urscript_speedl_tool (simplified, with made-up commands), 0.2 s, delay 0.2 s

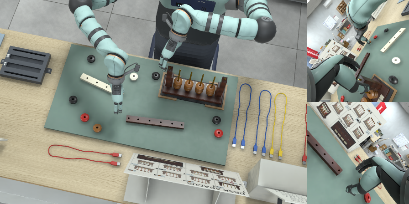R -83 1623 703, 0 100 1, -6 1 -100, 49, tips 13 9 105, 17 70 106, 4 71 106. L 98 1529 845, 1 100 0, 46 -1 89, 50, tips 13 -8 104, 17 -70 106, 3 -70 105. Base. Camera 2583, 3 92 40, 100 -3 0

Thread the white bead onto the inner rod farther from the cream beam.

right: speedl(in_tool([-0.154, 0.138, 0.111, -0.02, 0.01, -0.05]), a=5)
right: rq_move(98)
right: set_thumb([0.000, 0.000, 0.000])
right: set_index([0.000, 0.000, 0.000])
right: set_middle([0.000, 0.000, 0.000])
left: speedl(in_tool([0.132, -0.047, 0.170, 0.04, 0.00, 0.06]), a=5)
left: rq_move(98)
left: set_thumb([0.000, 0.000, 0.000])
left: set_index([0.000, 0.000, 0.000])
left: set_middle([0.000, 0.000, 0.000])
set_base([0.000, 0.000, 0.00])
